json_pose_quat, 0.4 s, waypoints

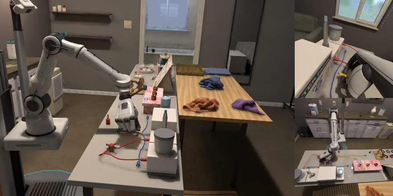R 623 -215 41, 35 -8 -93, -22 -98 0, 0, tips 26 51 154, 26 80 157, 9 64 88, -14 61 79, -32 60 72. Base. Camera 547 -1403 672, 9 94 -34, 100 -8 4
{"arm": {"position": [0.623, -0.215, 0.041], "rotation": [0.019, 0.977, -0.109, 0.180], "gripper": 0.000, "thumb": [0.026, 0.051, 0.154], "index": [0.026, 0.080, 0.157], "middle": [0.009, 0.064, 0.088], "ring": [-0.014, 0.061, 0.079], "little": [-0.032, 0.060, 0.072]}, "base": [0.000, 0.000, 0.000]}

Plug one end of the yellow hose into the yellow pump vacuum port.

{"arm": {"position": [0.630, -0.216, 0.042], "rotation": [0.018, 0.978, -0.103, 0.181], "thumb": [0.027, 0.058, 0.152], "index": [0.027, 0.072, 0.153], "middle": [0.009, 0.064, 0.089], "ring": [-0.015, 0.061, 0.079], "little": [-0.031, 0.060, 0.071]}}
